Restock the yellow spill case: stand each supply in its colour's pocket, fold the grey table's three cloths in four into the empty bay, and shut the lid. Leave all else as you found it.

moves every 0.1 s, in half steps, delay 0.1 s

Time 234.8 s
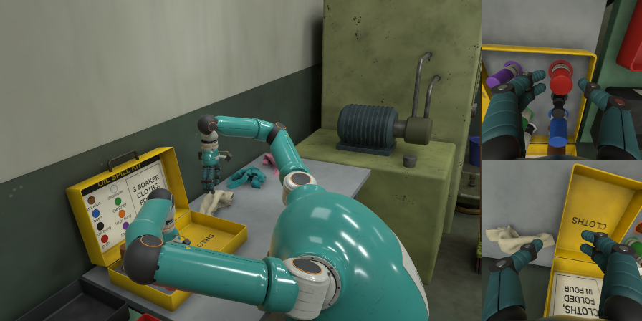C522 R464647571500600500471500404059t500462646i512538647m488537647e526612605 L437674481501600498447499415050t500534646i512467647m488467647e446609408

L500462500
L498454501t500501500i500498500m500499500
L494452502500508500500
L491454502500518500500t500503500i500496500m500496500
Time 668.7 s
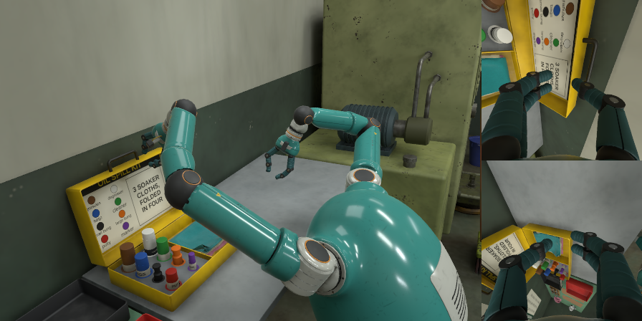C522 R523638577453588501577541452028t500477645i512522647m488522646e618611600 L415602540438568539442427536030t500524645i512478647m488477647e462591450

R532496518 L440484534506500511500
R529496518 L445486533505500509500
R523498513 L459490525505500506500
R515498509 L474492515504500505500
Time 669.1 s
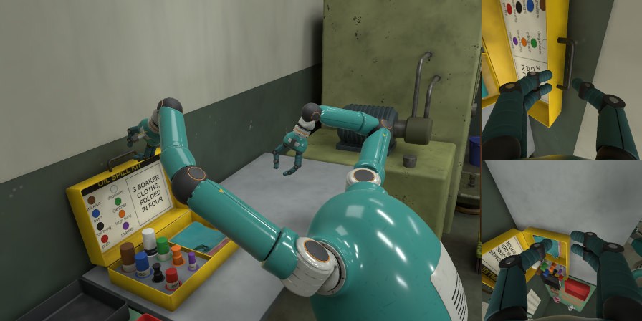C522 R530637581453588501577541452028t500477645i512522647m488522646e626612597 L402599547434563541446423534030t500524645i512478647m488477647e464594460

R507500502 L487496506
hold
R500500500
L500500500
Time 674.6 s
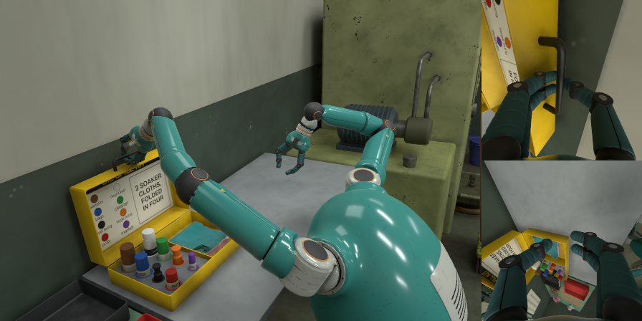C522 R531637582454589501577541452028t500477645i512522647m488522646e627612596 L397606550433561542448421533004t500508644i512487646m488487646e463596461

L546492471
L546494471
L548498470
L548500470498500497500t500481490i500519492m500519492
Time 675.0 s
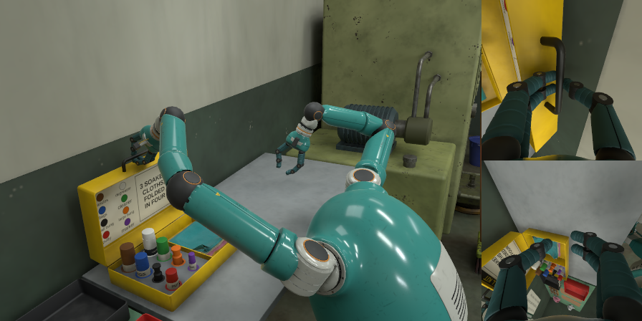C522 R531637582454589501577541452028t500477645i512522647m488522646e627612596 L407604544433561542448421533004t500507644i512487646m488487646e460594450

L546500471498500494500
L546502471
L546504471498500497500
L546506471498500497500e502488468
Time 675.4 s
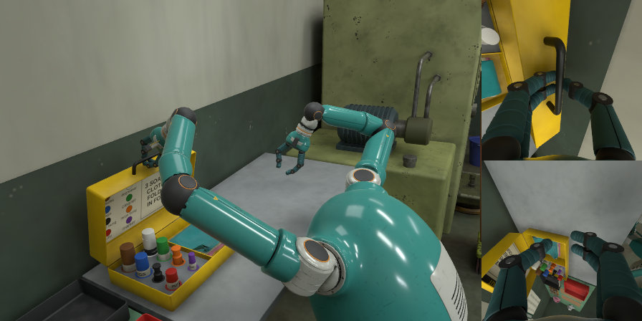C522 R531637582454589501577541452028t500477645i512522647m488522646e627612596 L417606537435564541446423534000t500502641i512491645m488490645e459592443

L549502472498500497500t500488494i500516492m500517492
L550502470496500495500t500491496i500515493
L550500470498500494500
L550502470497500492500m500516492
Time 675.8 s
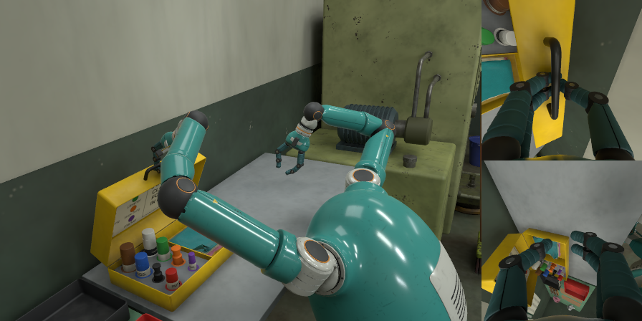C522 R531637582454589501577541452028t500477645i512522647m488522646e627612596 L427609531436566539444425535000t500499641i512492645m488491645e460591437

L552502469497500492500i500516492
L549504469497500492500
L549508469497500492500
L548512470495500494500t500491495i500516492m500517492e504494479
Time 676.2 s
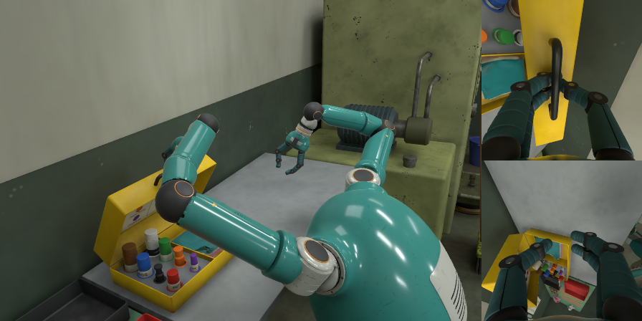C522 R531637582454589501577541452028t500477645i512522647m488522646e627612596 L438613525440570537440429537000t500499641i512493645m488493645e459591432

L545518472494500492500t500487492i500515493m500515493e504494482
L543522474494500489500i500514493e500498484
L541522475494500489500e500500487
L534516481495500491500i500514493m500515493e501500492
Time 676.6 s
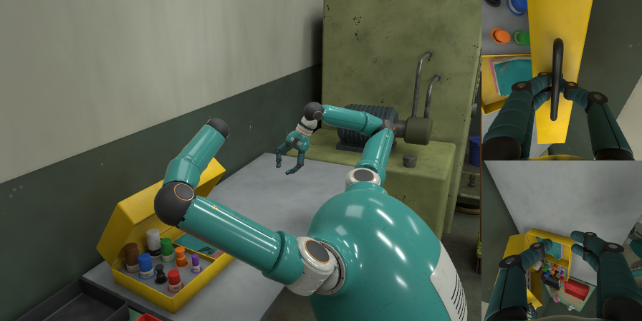C522 R531637582454589501578541452028t500477645i512522647m488522646e627612596 L446619519444575535436434540000t500498641i512494645m488493645e460590428

L523508490e500500497
L513500494t500487492e500498497
L509496498e501498502
L506494501499500498500e501498502
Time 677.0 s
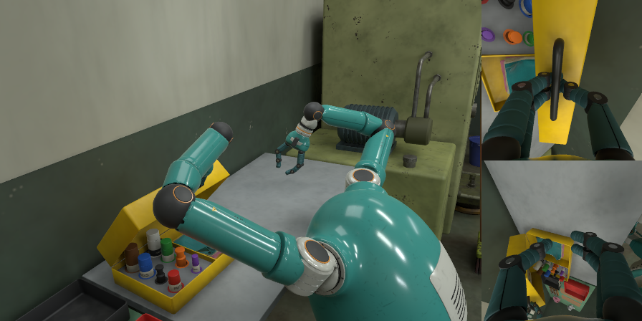C522 R531637582454589501577541452028t500477645i512522647m488522646e627612596 L447620518445576534435435540000t500498641i512494645m488494645e460591428

Le501498502
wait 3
L504494502 B499500500
L501494504m500514493 B497500500
L498494504 B495500500
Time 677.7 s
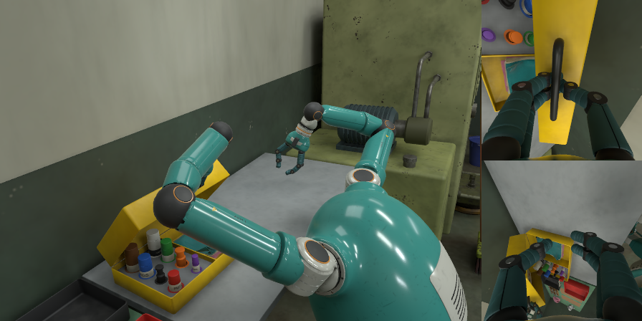C522 R531637582454589501577541452028t500477645i512522647m488522646e627612596 L447620518445576534435435540000t500498641i512494645m488494645e460591428

L495494507 B494500500
L492494509 B493500500
L490494510 B491500500
L489494511 B489500500
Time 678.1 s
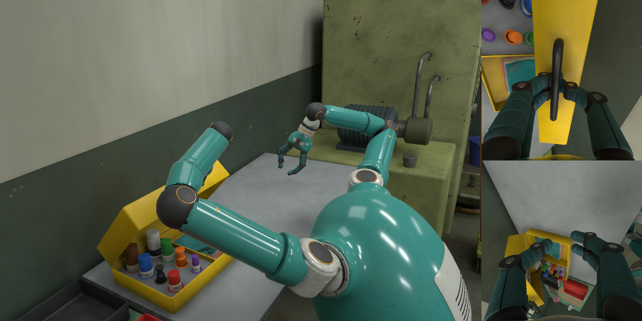C522 R533637580454589501578541452028t500477645i512522647m488522646e630612594 L447620518445576534435435540000t500498641i512494645m488494645e462591427

L486494514 B488500500
L483494514 B487500500
L481494515 B486500500
L480494516 B485500500
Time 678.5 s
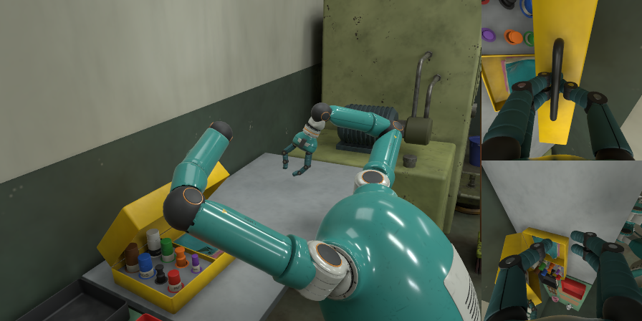C522 R538637577454589501578541452028t500477645i512522647m488522646e635612591 L447620518445576534435436540000t500498641i512494645m488494645e466592427

L478494517 B484500500
L478494517e501498514 B484499500
L478494517e501498514 B484499500
L479492519e500502516 B484500500
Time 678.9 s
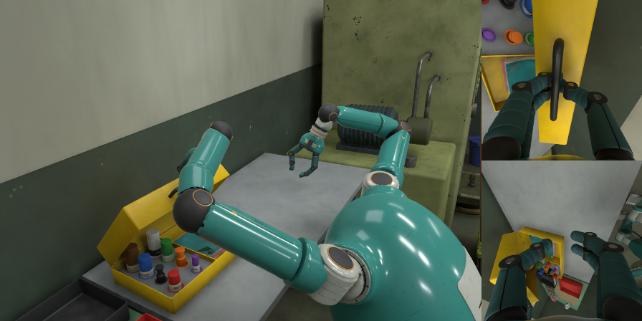C522 R545637573454589501577541452028t500477645i512522647m488522646e641611588 L447620518445577534435436540000t500498641i512494645m488494645e472593426

L479492519e500504516 B484500500
L480492516e501502517 B485500500
L482492516e501502514 B485500500
L482492516e501502514 B486500500
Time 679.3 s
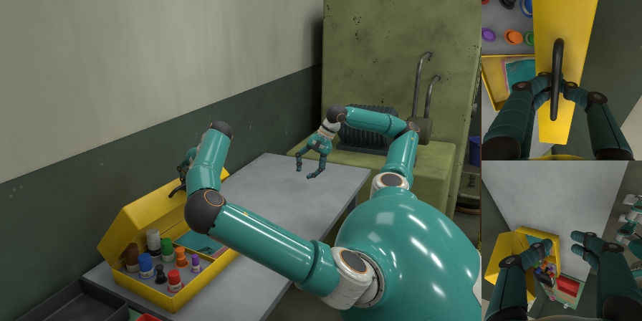C522 R550637570454589501577541452028t500477645i512522647m488522646e647612584 L447620518445577534435436540000t500498641i512494645m488493645e478594426

L486492514e501502514 B487500500
L487492513e501502512 B489500500
L490492510e501500512 B490500500
L492492509e502500509 B491500500
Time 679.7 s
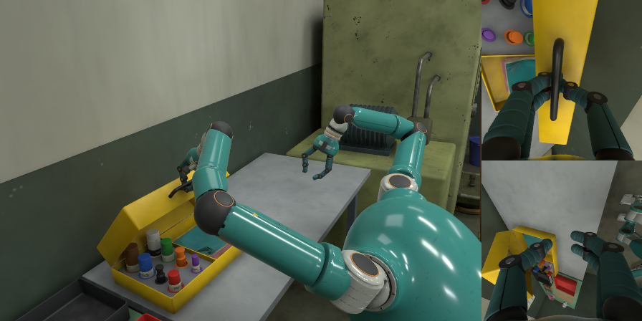C522 R555637567454589501577541452028t500477645i512522647m488522646e651611581 L447620518445577534435436540000t500498641i512494645m488494645e482595426

L493492508e502500509 B493500500
L498492507e503498508 B495500500
L501492504e504496505 B496500500
L502492503
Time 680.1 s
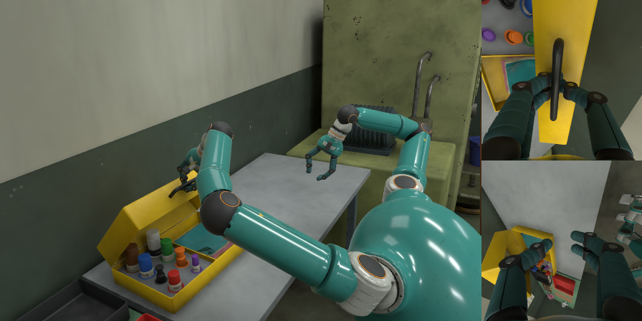C522 R557637566454589501578541452028t500477645i512522647m488522646e653612580 L447620518445576534435436540000t500498641i512494645m488494645e484595426

hold
hold
hold
hold
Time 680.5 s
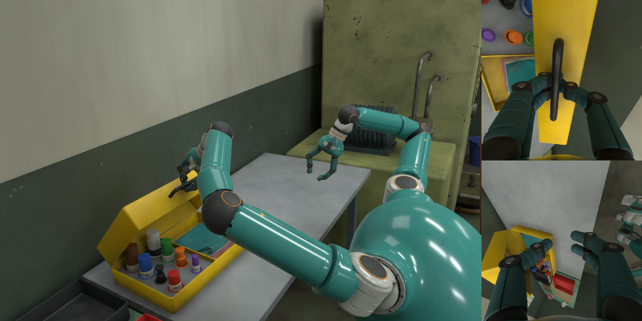C522 R557637565454589501577541452028t500477645i512522647m488522646e653612580 L447620518445576534435436540000t500498641i512494645m488494645e484595426

L508496497
L512500493
L518504491501500502500
L521508488502500503500
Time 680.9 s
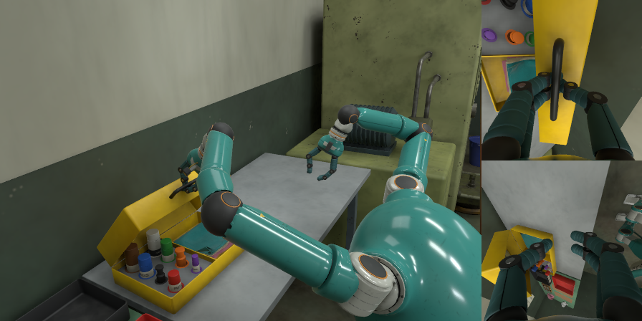C522 R557637566454589501577541452028t500477645i512522647m488522646e653612580 L449622517445576534435435540000t500498641i512494645m488494645e484595425

L524512486502500503500
L528516483502500503500
L530520484504500505500
L532524482504500505500
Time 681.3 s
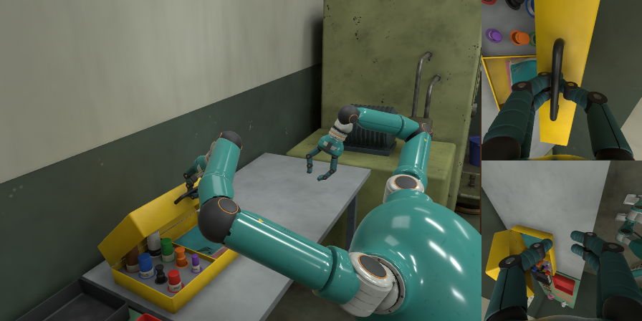C522 R557637565454589501577541452028t500477645i512522647m488522646e653612580 L453626514442573536438432538000t500498641i512494645m488494645e483597419

L532526482502502506500
L532526482501502504500
L529526482502500503500
L530528484504500505500
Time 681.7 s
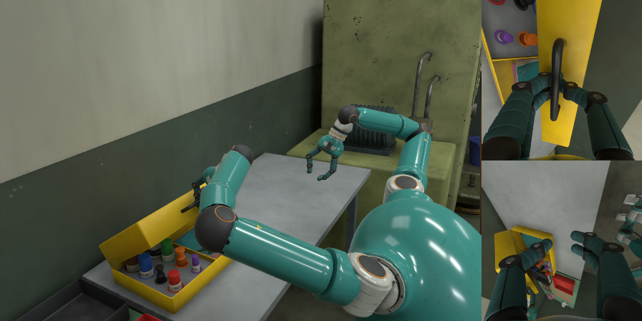C522 R557637565454589501577541452028t500477645i512522647m488522646e653612580 L459632510439569538441428537000t500498641i512494645m488494645e481599415

L530530484504500505500
L529530485504500505500e499504488
L527530486501500504500e498504491
L526532485501500504500e495510494
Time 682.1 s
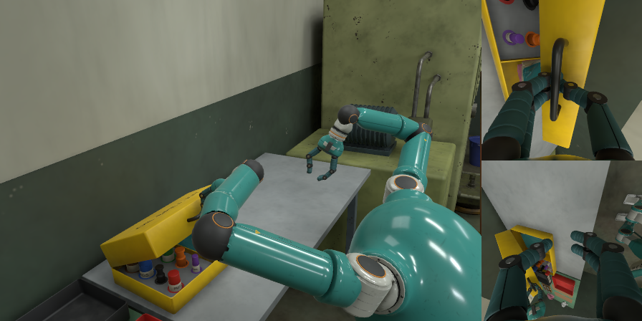C522 R557637565454589501577541452028t500477645i512522647m488522646e653612580 L463640507436565540445424535000t500498641i512494645m488494645e481600412

L524534486504500505500e495512497
L523534487504500505500e496510498
L523534487502500503500e496512501
L521532488502500503500e496512501
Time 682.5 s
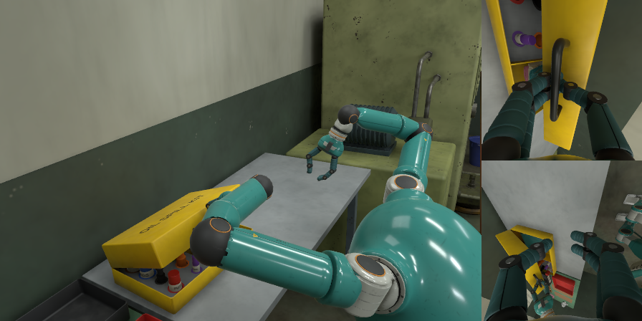C522 R558637565454589501578541452028t500477645i512522647m488522646e653611580 L467647505433562542448421532000t500498641i512494645m488494645e479603411

L520532489501500504500e495512504
L518534491501500504500e495512507
L517530492502500503500
L515528493502500503500
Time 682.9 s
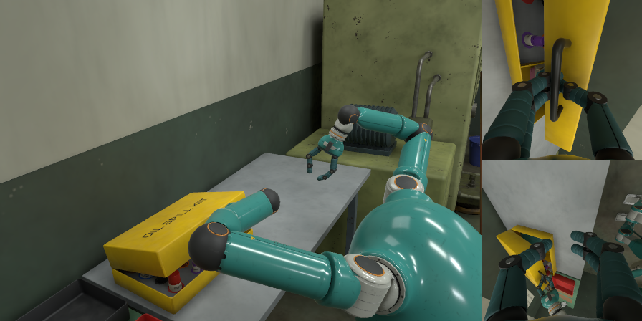C522 R558637565454589501577541452028t500477645i512522647m488522646e653612580 L470655503431558543451418530000t500498641i512494645m488494645e478606412

L514524492
L511518494500500503500
L509514495
L509512495
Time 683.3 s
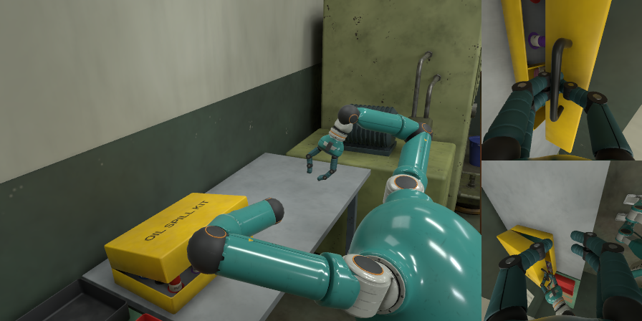C522 R558637565454589501577541452028t500477645i512522647m488522646e653612580 L471658502430556544452417529000t500498641i512494645m488494645e477609413

L508508497500500500500
hold
hold
hold
L508506497
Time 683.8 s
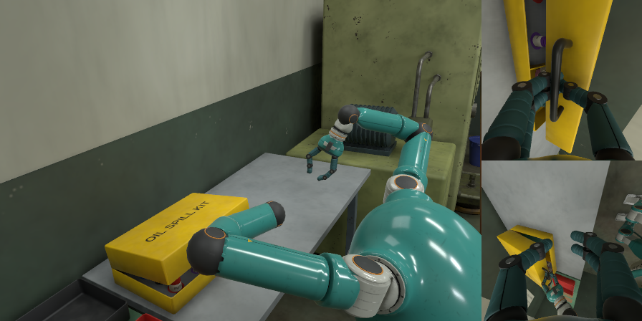C522 R558637565454589501577541452028t500477645i512522647m488522646e653612580 L471659502429555544453417529000t500498641i512494645m488494645e477609413

L509510495
L509516495500502503500
L511520494
L511522494501500502500
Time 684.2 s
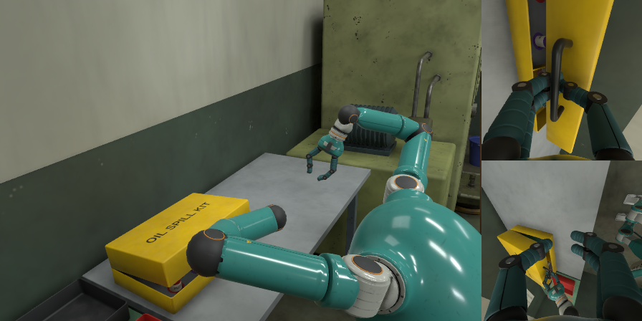C522 R558637565454589501577541452028t500477645i512522647m488522646e653612580 L472662502429554545454416529000t500498641i512494645m488494645e476611413

L509520495501500502500
L509520495
L509520495498500501500
L509520495500500503500
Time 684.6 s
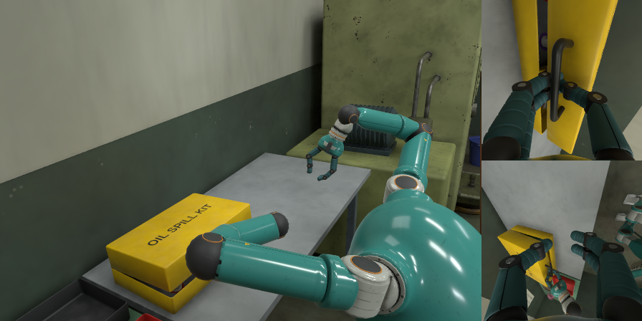C522 R558637565454589501577541452028t500477645i512522647m488522646e653612580 L473666501428552545456415527000t500498641i512494645m488494645e476614415

L508518497
L508516497500500500500
L506514495501500502500
L505514496
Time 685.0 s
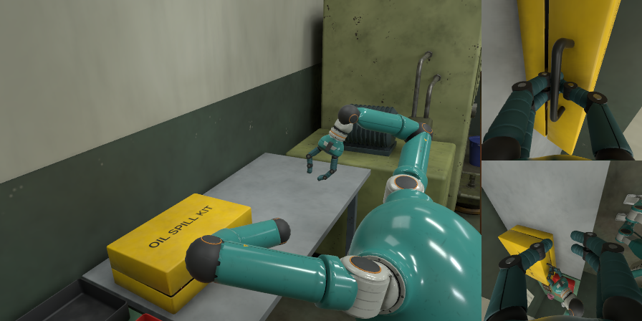C522 R558637565454589501577541452028t500477645i512522647m488522646e653612580 L473670501427550546457414526000t500498641i512494645m488494645e475616416

L506512498
L505510496
L505510496
hold
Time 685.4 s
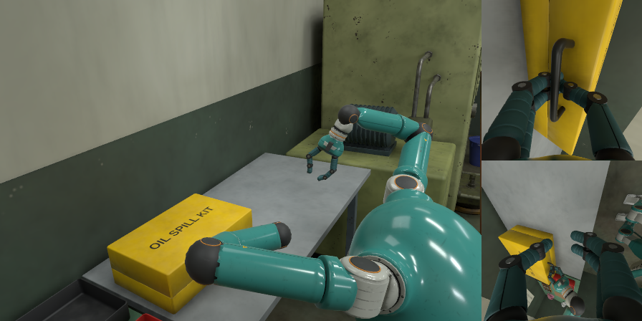C522 R558637565454589501577541452028t500477645i512522647m488522646e653612580 L473671501427550546457413526000t500498641i512495645m488495645e475618416

L505506496497500500500
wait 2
L503508498498500501500t500499499i500505498m500505498
Lt500508503i500497501m500497501
Lt500517504i500489502m500488502
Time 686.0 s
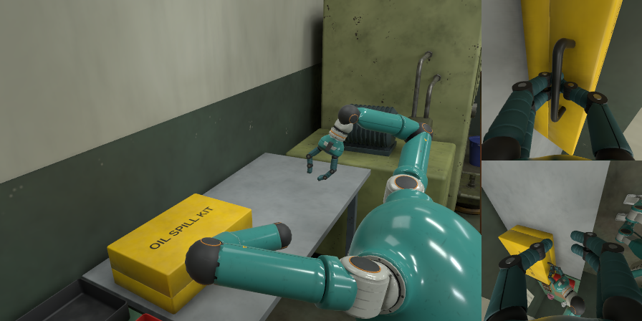C522 R558637565454589501577541452028t500477645i512522647m488522646e653612580 L473672500426549546458413526000t500500642i512495645m488494645e475618417

Lt500522503i500482501m500482501
Lt500518502i500486501m500486501
hold
Lt500508501
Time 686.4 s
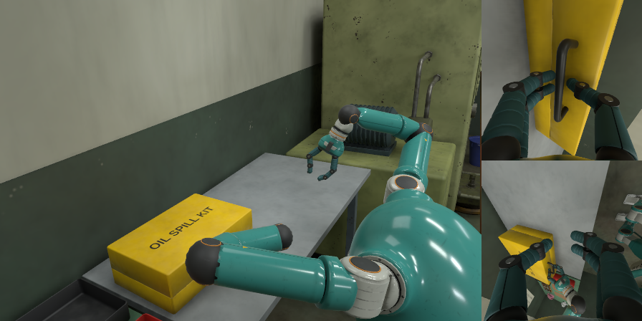C522 R558637565454589501577541452028t500477645i512522647m488522646e653612580 L474672500426550546458413526022t500518644i512479647m488479646e474618417

L497500502t500508501
Lt500508502i500499500
Lt500509502
Lt500509503
Lt500510503
Lt500510503
Rt500499500i500501500m500501500 L498498501t500511503
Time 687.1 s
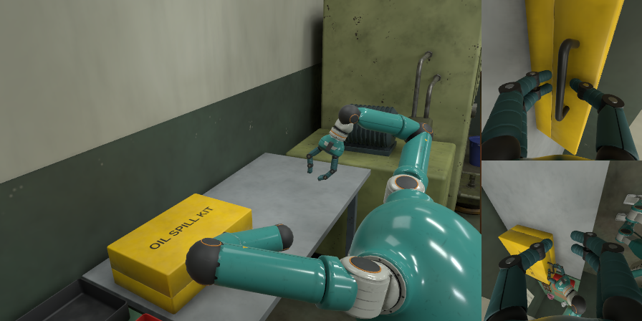C522 R558637565454589501577541452028t500477645i512522647m488522646e653612580 L474673500426550546458413527027t500521644i512477647m488478647e474618417

L503494498t500511503
L512490493t500510502
Ri500501500 L520484487e505484503
L520488487t500499500e507468502
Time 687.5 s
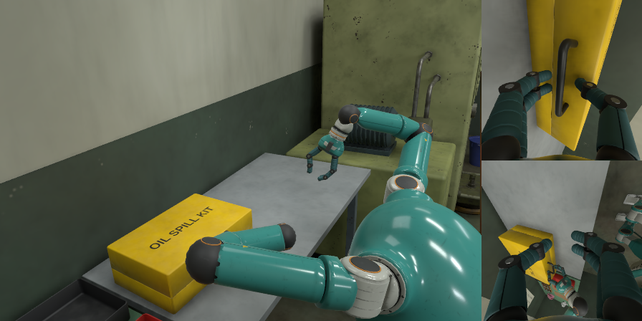C522 R558637565454589501577541452030t500476645i512523647m488523646e653612580 L477670498426550546458413526037t500531647i512477647m488478647e475617417

Re500500500 L511494494t500494499e513456510
Lt500493499e517446515
Le521440517
Le522448518
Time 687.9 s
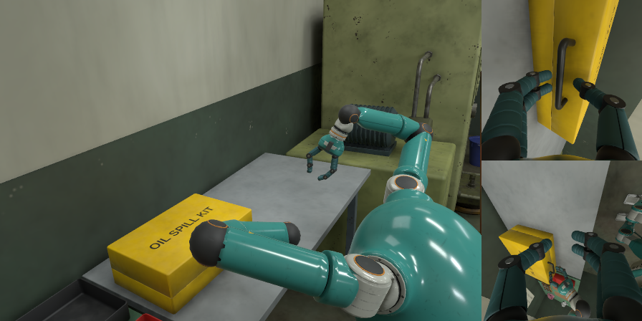C522 R558637565454589501577541452030t500476645i512523647m488523646e653612580 L479670497426550546458413526031t500525646i512477647m488478647e479606420

Le525446519
Le530444522
Le533444522
Le537444524
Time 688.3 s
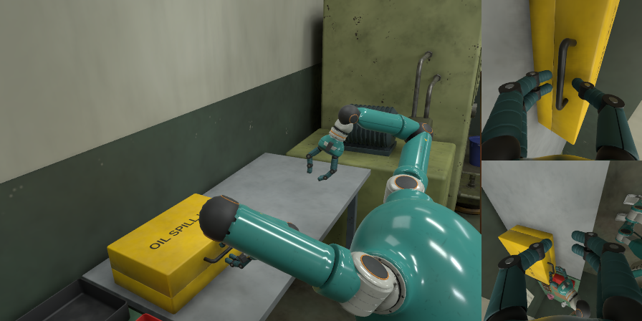C522 R558637565454589501577541452030t500476645i512523647m488523646e653612580 L479670497426550546458413526030t500525646i512477647m488478647e485594425

Rt500499500 L505496496i500499500m500499500e537448521
L518484488499500498500e541444511
Rt500495500i500505500m500504500 L526472482498500494500t500504500i500495500m500495500e564422503
L522462480493498488500i500496500
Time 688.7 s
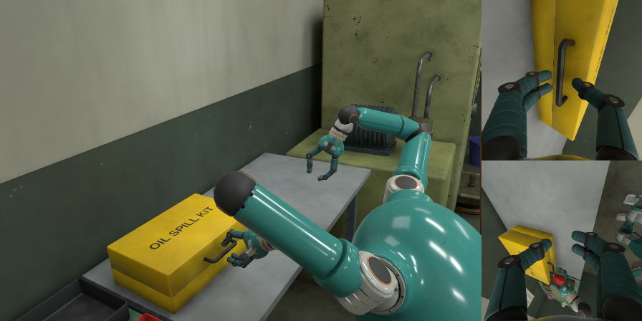C522 R558637565454589501577541452033t500474645i512524647m488524646e653612580 L482667495427551546457414527032t500525646i512476647m488476647e496580428

Rt500495500i500506500m500506500 L515458483489498483500t500505500i500496500m500495500e528458439
Rt500495500i500505500m500506500 L512456486488500482500t500505500i500495500m500495500e508482423
Rt500495500i500506500m500506500 L513452487488500482500m500496500e503492423
Rt500494500i500506500m500506500 L514452486487500480500t500506500i500493500m500493500e501500430
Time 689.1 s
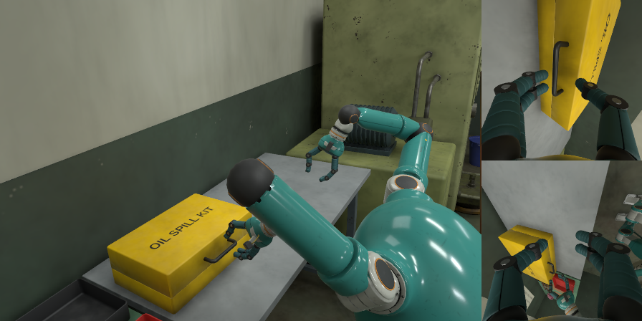C522 R558637565454589501577541452048t500467645i512532647m488532646e653612580 L486656491436566540444425535045t500532646i512469647m488469647e500574413

Rt500495500i500505500m500505500 L514452486487500480500i500496500m500496500e494508438
Rt500493500i500507500m500507500 L514452486489500480500t500508500i500492500m500492500e493512449
L513456487489500480500t500504500i500496500m500496500e493512459
Rt500494500i500506500m500506500 L510462490490500485500t500507500i500493500m500493500e492514473
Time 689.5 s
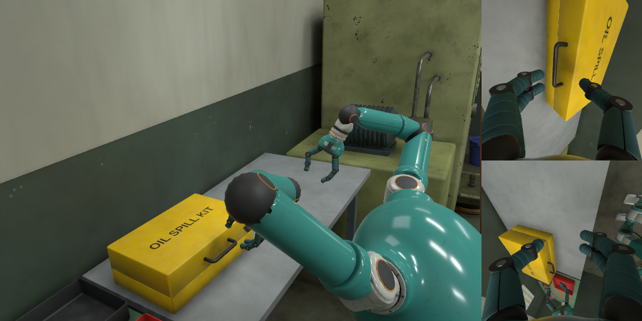C522 R558637565454589501577541452060t500461645i512538647m488538646e653611580 L489647488445576534435435540058t500538646i512463647m488463647e499576401

Rt500495500i500505500m500505500 L508470491491500489500e489516483
L505480493494500492500t500505500i500495500m500495500e491512489
L503488495495500494500e493508495
L500494497498500497500e496504498
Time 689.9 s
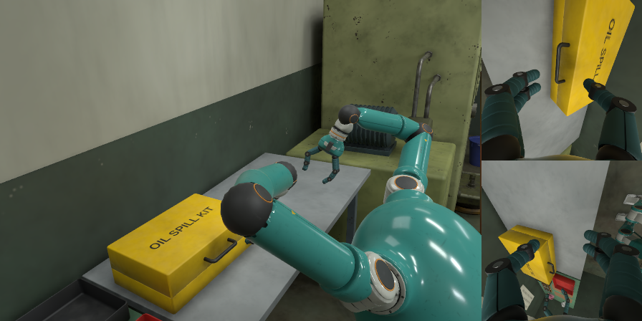C522 R558637565454589501577541452069t500456645i512542647m488542646e653612580 L490642487451582530431442543069t500544646i512458647m488458647e497579399

L500498500
hold
hold
hold
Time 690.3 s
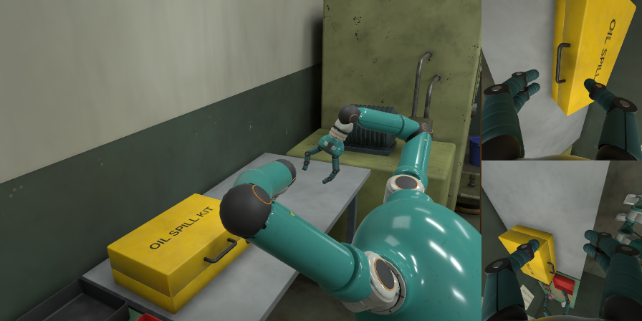C522 R558637565454589501577541452070t500456645i512543647m488542646e653612580 L490642487451582530431443543070t500544646i512457647m488457647e497579399

hold
hold
hold
hold
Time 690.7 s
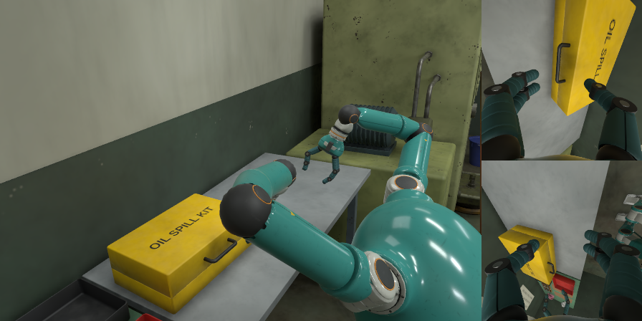C522 R558637565454589501577541452070t500456645i512543647m488542646e653612580 L490641487451582530431442543070t500544646i512457647m488457647e497579399

done
